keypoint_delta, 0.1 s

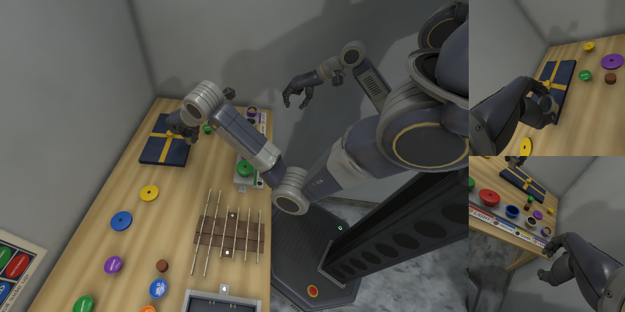R 250 484 659, -2 100 1, -95 -2 30, 33, tips 15 23 124, 24 71 126, 7 71 126, -9 40 66, -21 39 60. L -123 485 478, -2 100 1, 68 2 -74, 29, tips 15 -25 124, 23 -69 126, 6 -69 126, -10 -42 57, -21 -41 52. Base. Camera 595, 3 77 64, 100 -4 0

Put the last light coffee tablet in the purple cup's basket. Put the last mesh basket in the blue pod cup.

R501500500505501498496501501t500500500i500500500m500500500r500500500l500500500 L548501519491499511511500489t501492498i499504499m500504499r500500500l500500500 B500500500
